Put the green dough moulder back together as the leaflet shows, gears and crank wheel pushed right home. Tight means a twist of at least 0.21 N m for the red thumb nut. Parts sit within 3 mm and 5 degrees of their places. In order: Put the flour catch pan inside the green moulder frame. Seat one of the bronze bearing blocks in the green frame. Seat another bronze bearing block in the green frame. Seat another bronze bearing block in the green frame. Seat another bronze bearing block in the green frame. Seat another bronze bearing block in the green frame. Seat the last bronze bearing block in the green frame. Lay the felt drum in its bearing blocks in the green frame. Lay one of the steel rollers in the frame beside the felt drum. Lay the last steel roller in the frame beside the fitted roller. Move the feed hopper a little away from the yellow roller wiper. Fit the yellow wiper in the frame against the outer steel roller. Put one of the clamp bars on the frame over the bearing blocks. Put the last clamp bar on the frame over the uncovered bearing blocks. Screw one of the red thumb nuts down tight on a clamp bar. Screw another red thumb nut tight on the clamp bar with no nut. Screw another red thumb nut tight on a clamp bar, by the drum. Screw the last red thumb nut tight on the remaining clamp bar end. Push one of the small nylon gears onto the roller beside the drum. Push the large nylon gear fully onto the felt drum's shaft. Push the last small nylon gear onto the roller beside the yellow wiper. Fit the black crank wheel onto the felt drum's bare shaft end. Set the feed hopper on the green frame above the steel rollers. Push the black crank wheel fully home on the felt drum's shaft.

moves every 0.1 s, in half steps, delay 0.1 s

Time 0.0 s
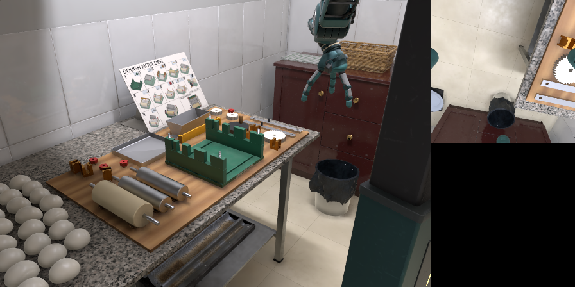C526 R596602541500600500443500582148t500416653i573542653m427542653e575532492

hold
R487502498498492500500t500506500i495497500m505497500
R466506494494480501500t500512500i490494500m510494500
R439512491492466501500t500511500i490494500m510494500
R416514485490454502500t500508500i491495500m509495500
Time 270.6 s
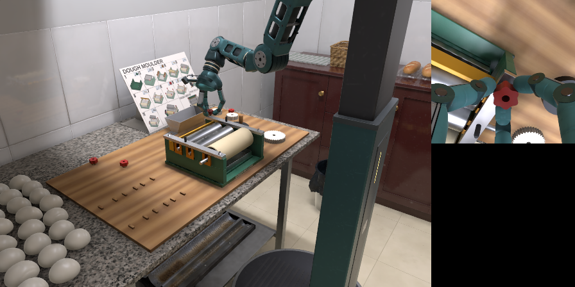C526 R492625569499600500564500577024t500482652i519511651m482510651e542564529

Ri481496492m519497492
R500504498i480496492m519497493
R500506498i481496492m519497492
Ri480496491m519497492
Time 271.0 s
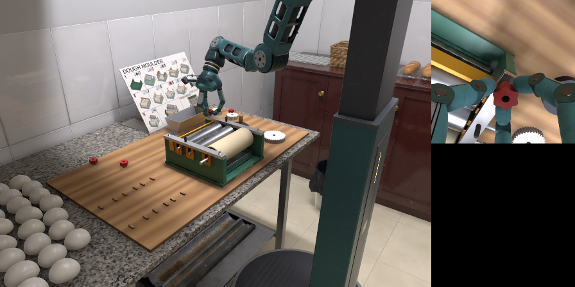C526 R492625569500600500564500577024t500482652i519511651m482511651e542564529

R499506494i480496492m519497492
R495502495i480496492m519497492
Ri481497492m519496492
R500504498t500507497i479496491m519497492
Ri479495491m519497493
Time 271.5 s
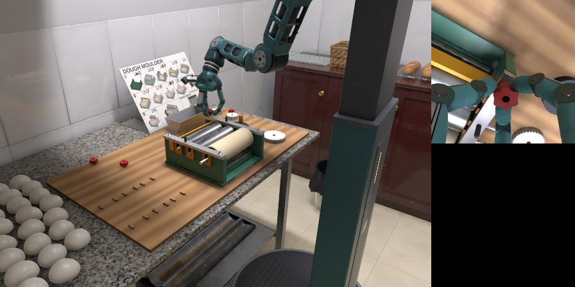C526 R492625569500600500564500577023t500482651i519511651m482511651e542564529

R500506498i480496492m519497493
R500508498i480497492m519497492
Ri480496492m519497492
R498506498i480497492m519497492
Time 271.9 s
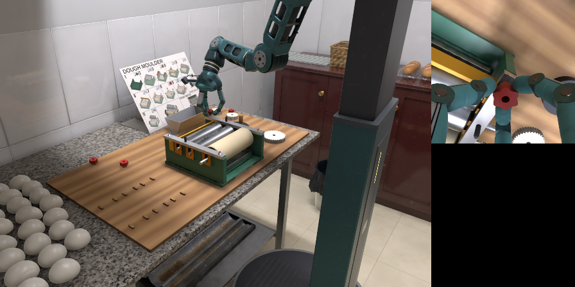C526 R492625569500600500564500577024t500482652i519511651m482511651e542564529

R494504499i481497492m518497493
R493504497i480496492m518497493
R494502499i479495490m518497493
R496500501i479496491m518497493
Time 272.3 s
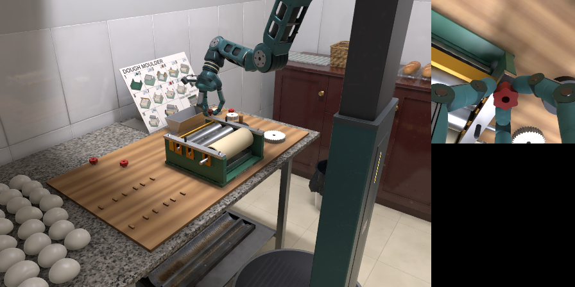C526 R492625569500600500564500577023t500482651i518511651m481511651e541564529

R496502503i479496491m518497493
R496504501i480496491m519497492
R498504500i480496491m519497492
R498506500i480496491m519497492
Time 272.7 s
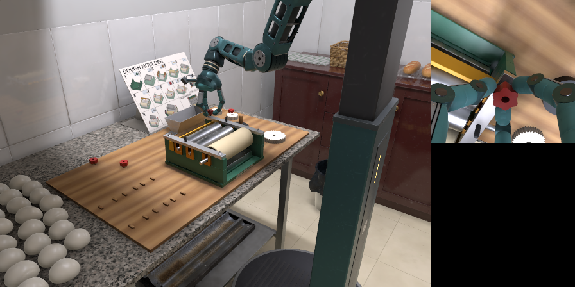C526 R492625569500600500564500577023t500482652i518510651m481511652e541564530

Ri481497492m519497492
R497502505i481497493m519497493
R496502503i481497492m519497493
R496504501i480496491m519497493
Ri480496491m519497492
R498506500i480496491m519497492
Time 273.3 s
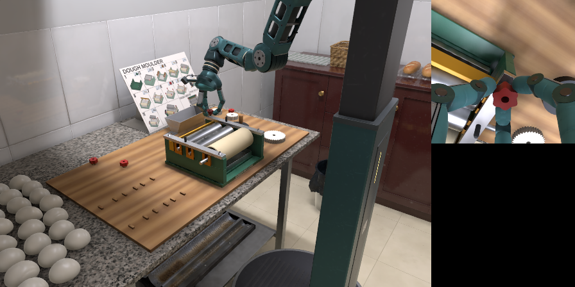C526 R492625569500600500564500577024t500482652i518510651m481511652e541564530

Ri480497491m519497492
R498504500i481497492m519497492
R498502502i482497492m519497492
R499502504i481497492m519497492
R497502507i481497492m519497492
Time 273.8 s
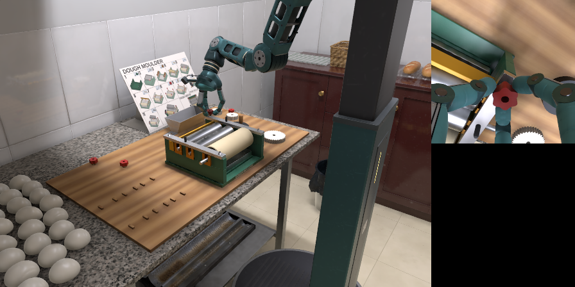C526 R492625569500600500564500577024t500482652i518510651m481511651e541564530

R498498509i481497492m519497493
R501498504i480496491m519497492
R500502502i480496491m519497492
R500504502i481497492m520496491
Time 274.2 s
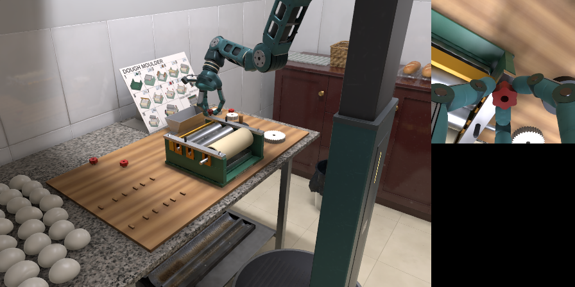C526 R492625570500600499563501577024t500481652i518510651m481511651e542564530

R500506502i481497492m519497492
R500506500i482497492m519497492
R500506502i482497493m519497493
R503504504i482497493m519497493
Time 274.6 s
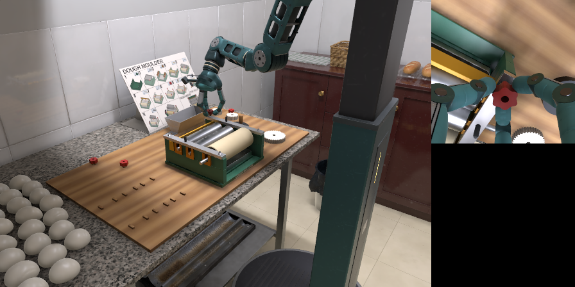C526 R492625569499600500563500577024t500482652i518510651m481511651e542564530

R503502506i482497492m519497492
R505502507i481497492m519497492
R505500505i481497491m519497492
R502500502i481497492m519497492
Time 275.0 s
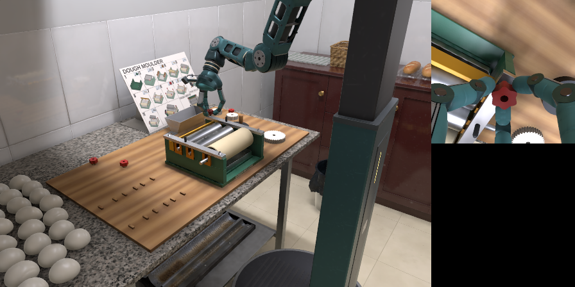C526 R492625570499600500563501577024t500481652i518510651m481511651e542564530

R502504500i482497492m520496491
Ri482497492m519497492
R502506500i482497492m518497492
Ri482497492m519497492
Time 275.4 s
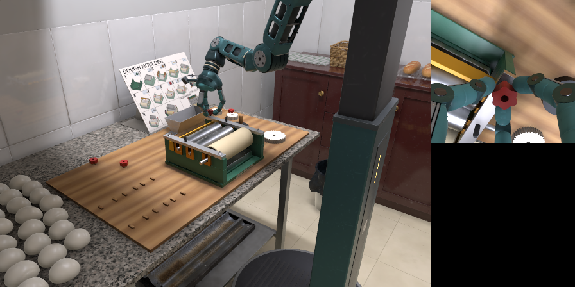C526 R492625569499600500563501577024t500481652i518511651m482511651e542564529

R504504501i482497493m518497493
R508502500i482497493m518497493
Ri482497492m519497492
R508502500i481497492m520496491
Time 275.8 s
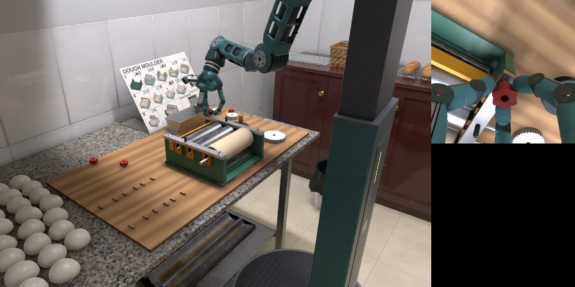C526 R492625569499600500563501577024t500481652i519511651m482510651e542564529

R506500499i481497492m519497492
R504502499i481497492m519497492
R504504499i481497492m519496492
R504506499i481497492m518497492
R502506500i481497492m518497492
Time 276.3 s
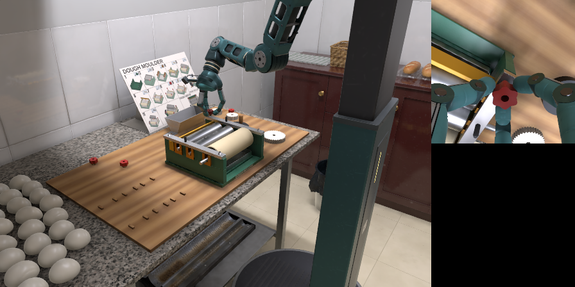C526 R492625569499600500563501577024t500481652i519511651m482510651e542564529

R504506499i481497492m518497492
R506504497i481497492m518497493
R505502495i481497493m518497493
R504504499i481497492m519496491
Ri481497492m520496491
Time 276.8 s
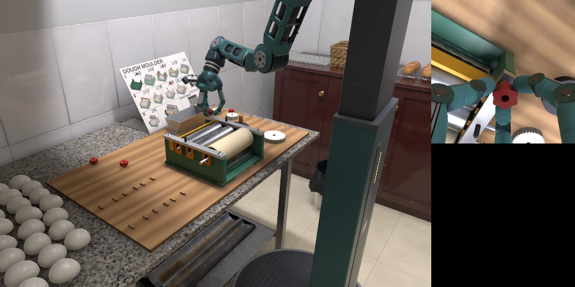C526 R492625569499600500563500577024t500481652i519511651m482510651e542564529

R504506499i481497492m518497493
Ri481497492m518497492
R502508500i481497492m518497492
R502506500i481497492m518497492
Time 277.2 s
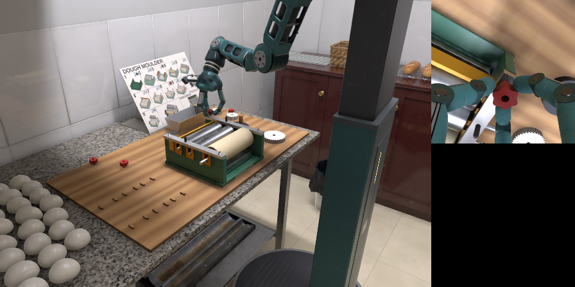C526 R492625569499600500563500577024t500482652i519511651m482511651e542564529

R504504497i481497492m518497493
Ri481497492m518497493
R504504497i481497492m519497492
R502504498i481497492m519497492
Ri481497492m519497492
R502506498i481497493m518497493
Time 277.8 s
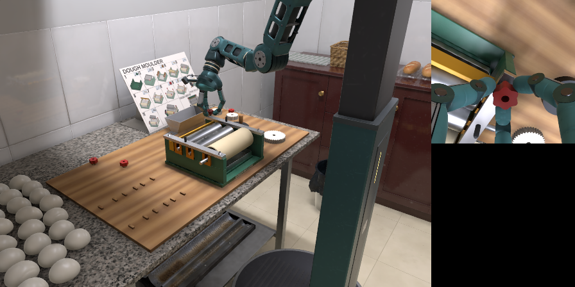C526 R492625569499600500564500577024t500482652i519511651m482510651e542564529

R501504496i481497492m519497492
Ri481497493m518497493
Ri481497493m520496492
Ri481497492m519497492
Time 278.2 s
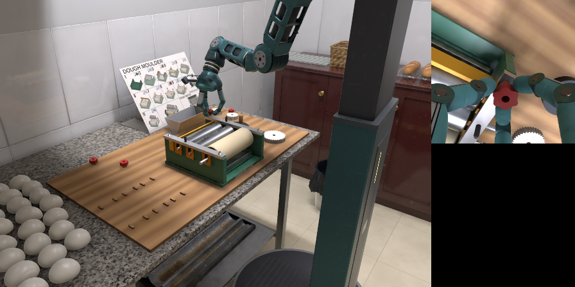C526 R492625569499600500564500577024t500482652i519511651m482510651e542564529

Ri480497492m519496492
R501504496i481497492m519496492
R501504496500524500500i481497492m520496492
R502504498500560498500i481497492m519496492
R502502498498586498500i481497492m519496492
R502502498498596500500i481497492m519496491
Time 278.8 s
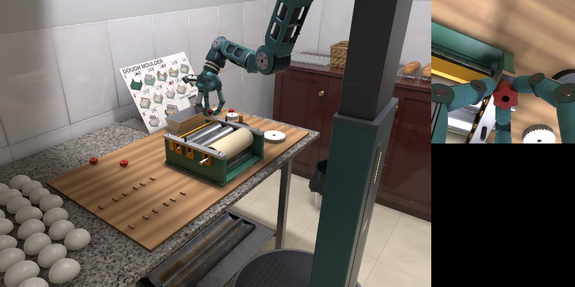C526 R492625569500600500577500563024t500482652i519511651m482510651e544566526

R504502497500596500500i481497492m519496491
R504502499500596500500i481497492m519496492
R504500497500572500500i481497492m519496492
R504496497500534502500i481497492m519497492
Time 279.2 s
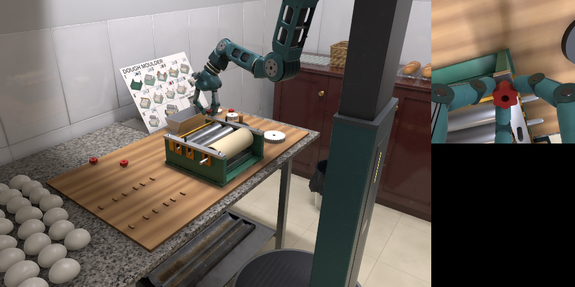C526 R492625570500600500600500499024t500481652i519511651m482510651e550568517

R504496497500510500500i481497492m519496492
R504496497i481497492m519497492
R504496497500500500500i480496492m519497492
Ri480496491m519496491
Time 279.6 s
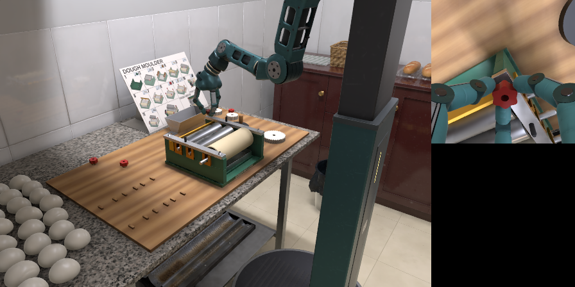C526 R492624570500600500599500484024t500481652i519511652m482510651e551569515

Ri480496491m519496491
Rt500509496i480496491m519497491
Rt500508496i482494492m517495492
R493496495t500504499i491498497m509498497
R478496492500498500500t500499500i500500501m500500501
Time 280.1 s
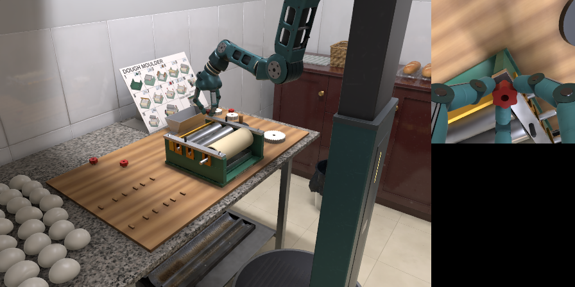C526 R492624570500600500599500484024t500481652i519511652m482510651e551569515

R477496478500496500500i501500500m499500500
R493500461500496500500t500496501m498501500
R519502460498496500500t500497500i496498497m497502499
R544502473498496500500t500496500i493496497m496502500
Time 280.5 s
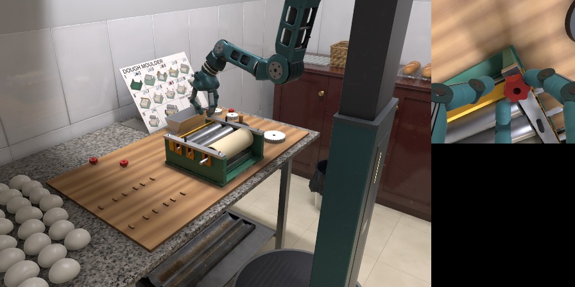C526 R490624566500600501599500487036t500479652i531518655m481511652e551569514

R549502503498496500500t500490500i496498497m492505501
R540500537
R515502556500496500500t500494500
R489502569t500501499i501501500
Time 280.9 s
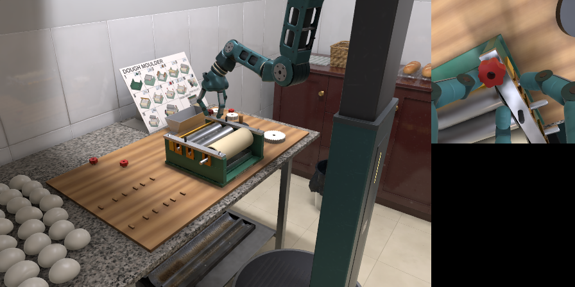C526 R498624566499600499600501490048t500462654i526515652m474515652e554570511

R467502553500498498500t500508498i501500501
R449500522t500505499
R448498485500496500500t500501500
R453496454502496502500
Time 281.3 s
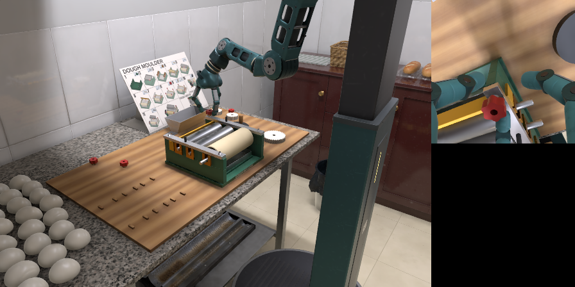C526 R491624574500600499600500493051t500469652i528516653m466520654e547567521

R477500443m508496498
R512502445500498500500
R540502464500496500500m501499500
R563504478498496500500
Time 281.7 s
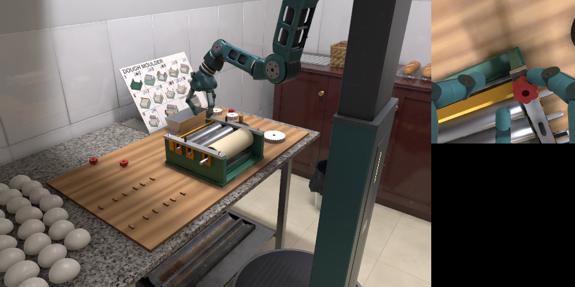C526 R490624565500600501600500496052t500468652i535520654m473515652e551569513

R560502505498496500500i490494497
R541500535i494497498
R508500553500496498500i499499500
R484502564502496498500
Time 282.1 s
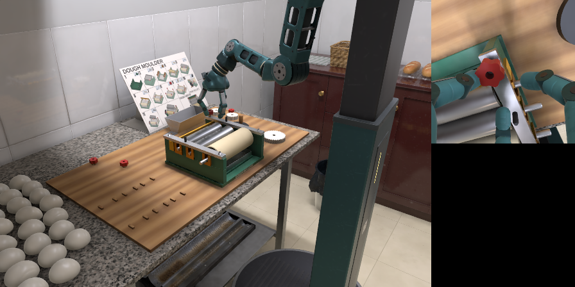C526 R499624566499600499600501499049t500463653i526515652m473516652e554570512

R466502557t500508499i501501501
R452502525500498500500t500507499
R450498485t500502500
R455496454502496502500t500499500
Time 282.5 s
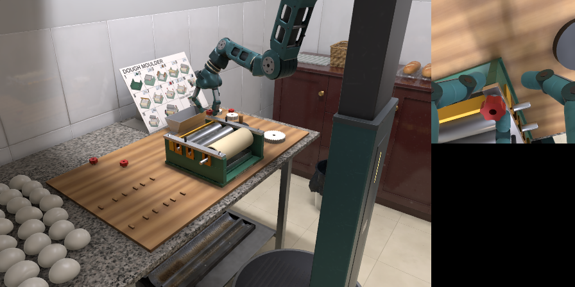C526 R491624574500600499600500502050t500470653i527516653m466520654e547567521

R477500443m508496499
R510502445500496500500
R538502466m501499500
R561504480496496501500
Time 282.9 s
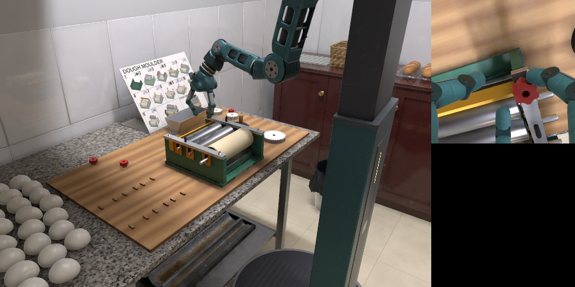C526 R488624565500600501600500505052t500468653i535520654m473515653e549569516

R562502505i490494498
R541498535500496500500i493496498m499501500
R510500551i498499499
R481502561502498498500i501500500
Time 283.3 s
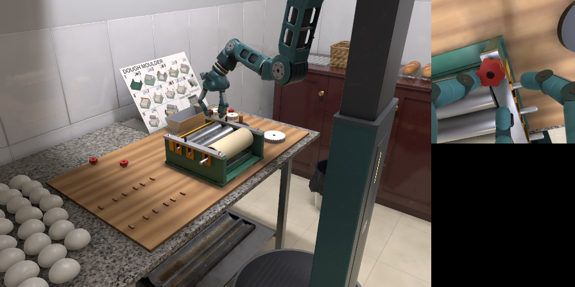C526 R499624567499600499600501508048t500464653i526515652m473516653e553569514

R462504556502498498500t500507499
R452502527t500507498
R453498489500496500500t500502499
R457496455502496502500
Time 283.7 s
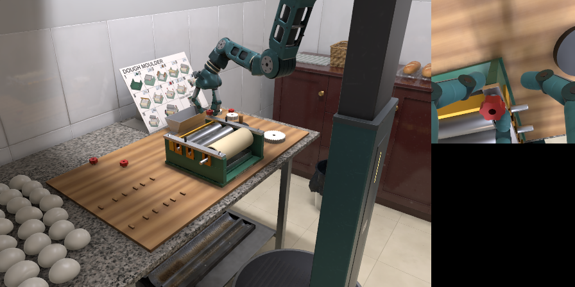C526 R491625575500600499599500511050t500470652i527516652m466520654e546567523

R477498441502496502500t500499500m508495498
R507500442
R538502462500496500500m502499499
R562504482
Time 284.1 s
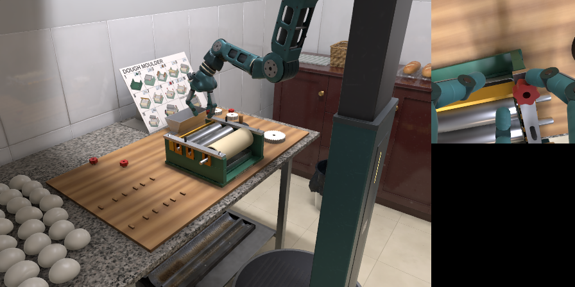C526 R488624565499600502599500513052t500469652i535520654m473515652e548568517

R562504507496498501500i490494498
R543500535498496500500i491495498m499501501
R512500551i498499500
R483502558502496498500t500501500
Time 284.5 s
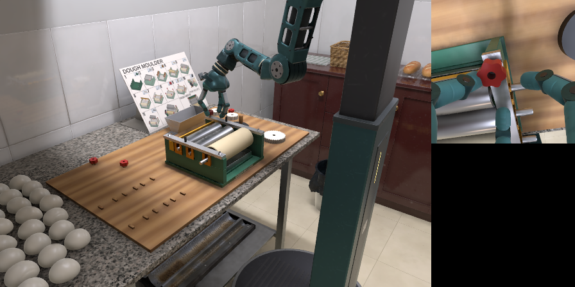C526 R499624567499600499599501517047t500465653i526515652m473516652e552569515

R460502556
R448502528500498500500t500507499i501501500
R453500489500496500500
R461496456500496502500t500501500
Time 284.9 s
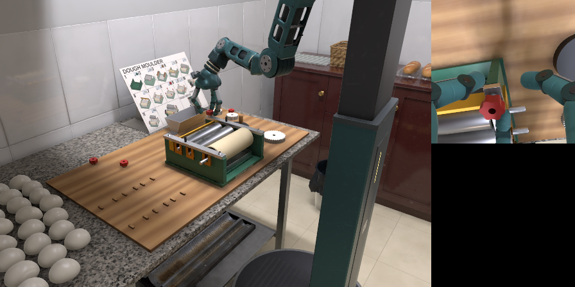C526 R491625575500600499598500519050t500469652i527516653m467519654e546567524

R479498441t500499500m508496498
R507500442502498500500m507496498
R536502463500496500500m502499499
R560504485498496500500
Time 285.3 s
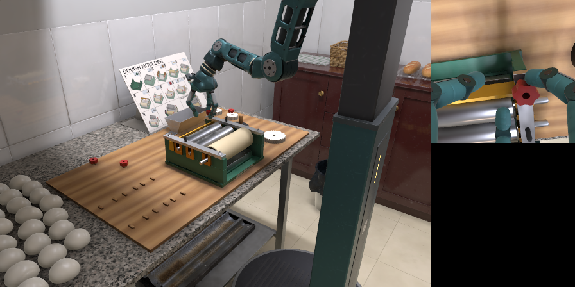C526 R488624565500600501598500522052t500468652i535520654m473515652e548568518

R563504508496496501500i490494498
R545500532i490494498
R512498551500496498500i497498499
R482502554i501500500
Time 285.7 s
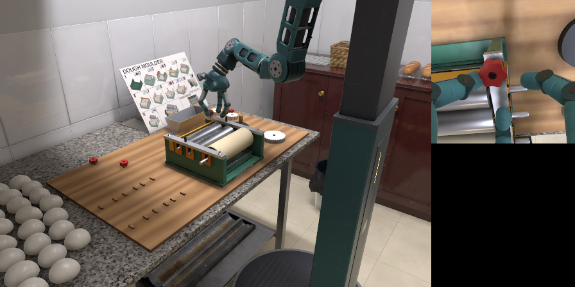C526 R499625568499600499597502525047t500466653i526515652m473516652e552569516

R459502553504498497500t500505499
R448502526500498500500t500508499
R449500489500496500500t500503499
R461498456
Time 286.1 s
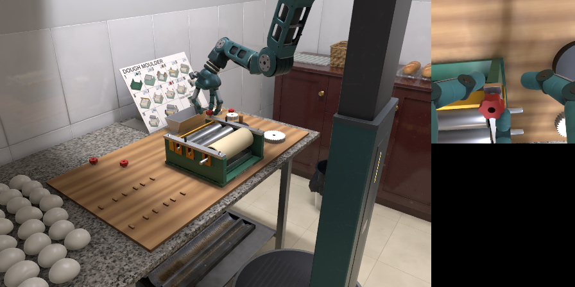C526 R491625575500600499596500527049t500469652i527516652m468518653e546566525

R481498441502498502500t500499500
R508500444502496502500m507496499
R536502463500496500500m502499500
R558504485498496500500
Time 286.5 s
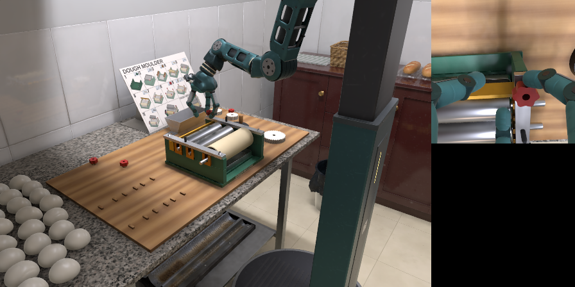C526 R489624565499600502595500531051t500469652i534520654m473515652e549568518

R565504508496498499500i492495498
R549500533498498500500i490494498
R514498550500496500500i496498499
R481502552500496498500i500500501
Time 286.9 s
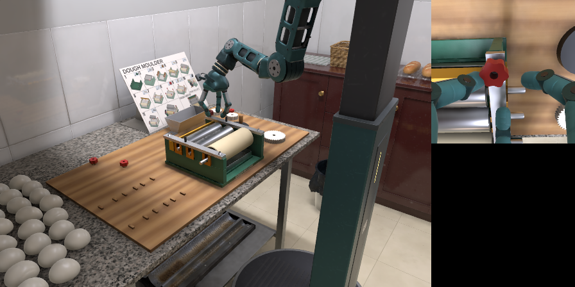C526 R499625569499600499594502534047t500465653i526515652m473516652e550568519

R464502537i501501500
R471502495t500507499
R483500473500500500500t500505499
R496498478t500501500
